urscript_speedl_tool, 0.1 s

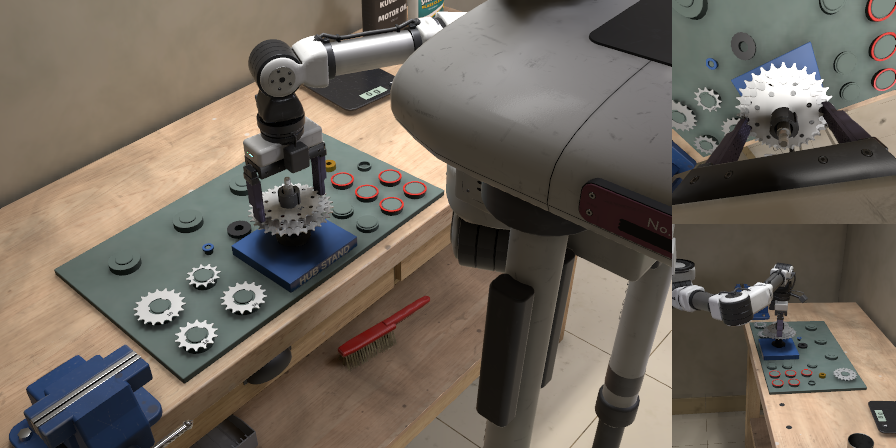R -112 723 988, -1 100 -1, 82 1 58, 100. Base. Camera 840, -3 62 79, 100 6 0

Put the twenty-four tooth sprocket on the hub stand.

speedl(in_tool([0.000, 0.000, 0.000, 0.00, 0.00, 0.00]), a=5)
rq_move(0)
set_base([0.000, 0.000, 0.00])
